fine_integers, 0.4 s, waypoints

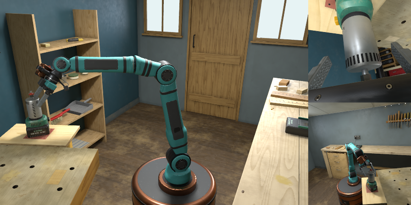R 38 -788 1133, 16 -64 -75, 97 26 -1, 110. Camera 1428 -619 1630, -88 29 -37, 31 95 0
3822,-78754,113251,15317,19938,-5812,11000

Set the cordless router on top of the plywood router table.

2297,-72543,119062,15281,19941,-5731,11000
